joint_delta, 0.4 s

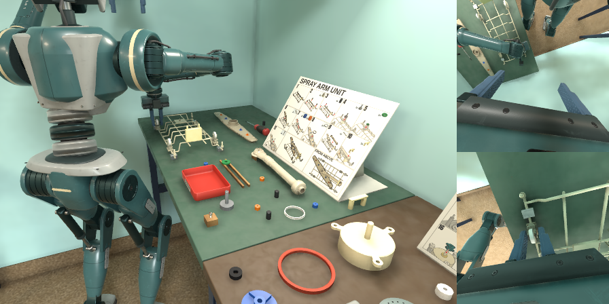R joints 82 37 -101 123 -105 80 56, 338 -102 42, 1 0 -100, 54 -84 0, 24. L joints 141 3 -93 66 -42 111 -109, 351 -27 492, 0 2 -100, -1 100 2, 110. Torso joints 389. Base. Camera -817 -623 466, 89 16 -42, 17 -98 0

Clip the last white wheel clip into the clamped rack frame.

R506501505505507505502502 B500500500
